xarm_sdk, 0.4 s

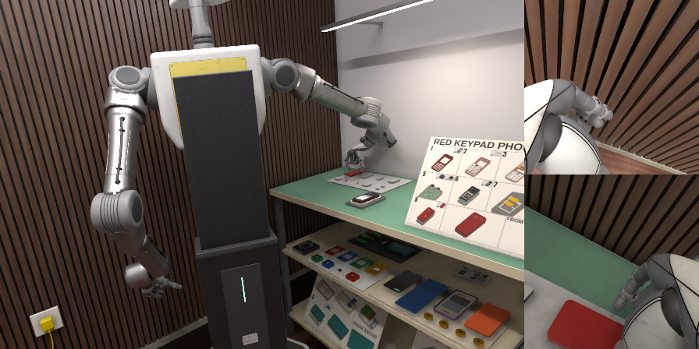R 466 -698 884, -4 14 -99, 95 32 0, 33, tips 14 16 125, 17 85 126, 7 47 80, -11 44 71. L 169 250 623, 36 -66 -66, -63 -69 36, 104, tips 9 10 133, 25 -112 135, 6 -113 135, -11 -113 131. Base. Camera -1014 68 1319, 95 -18 -25, -22 -97 -11
right.set_servo_cartesian([466.5, -698.0, 884.2, 179.9, -8.4, 108.4])
right.set_gripper_position(273)
right.move_thumb(13.9, 16.4, 124.6)
right.move_index(16.5, 85.0, 125.9)
right.move_middle(6.6, 46.8, 80.4)
right.move_ring(-10.6, 43.7, 71.3)
left.set_servo_cartesian([169.3, 249.5, 622.6, 151.5, -41.7, -22.4])
left.set_gripper_position(850)
left.move_thumb(8.8, 9.9, 133.1)
left.move_index(24.9, -112.4, 134.9)
left.move_middle(6.4, -112.6, 135.3)
left.move_ring(-11.4, -113.3, 131.3)
base.move(0.0, 0.0, 0.0)

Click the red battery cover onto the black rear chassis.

right.set_servo_cartesian([464.8, -697.4, 882.5, 179.9, -8.0, 108.4])
right.set_gripper_position(272)
right.move_thumb(13.8, 17.1, 124.5)
right.move_index(16.5, 85.1, 126.0)
right.move_middle(6.8, 46.9, 80.1)
right.move_ring(-10.6, 43.7, 71.1)
left.set_servo_cartesian([168.7, 249.5, 622.8, 151.5, -41.8, -22.5])
left.move_middle(6.5, -112.5, 135.3)
